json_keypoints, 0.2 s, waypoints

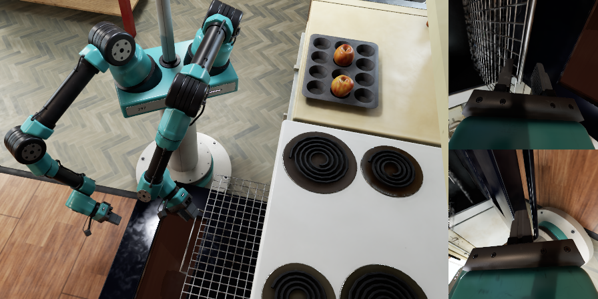R 357 -384 339, 43 70 -57, -30 -48 -82, 0. L 574 -95 628, 64 46 -61, -34 -54 -77, 36. Camera 1237 -217 1987, -54 20 -82, 32 95 2
{"right": {"points": [306.2, -468.3, 407.3, 360.3, -379.1, 347.2, 354.3, -388.8, 330.8]}, "left": {"points": [497.2, -150.9, 701.0, 564.6, -110.2, 606.3, 583.7, -80.1, 649.2]}}

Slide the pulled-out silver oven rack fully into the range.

{"right": {"points": [306.1, -468.4, 407.3, 360.2, -379.1, 347.3, 354.2, -388.8, 330.8]}, "left": {"points": [506.7, -141.2, 692.4, 575.1, -102.9, 597.4, 595.2, -73.4, 640.1]}}
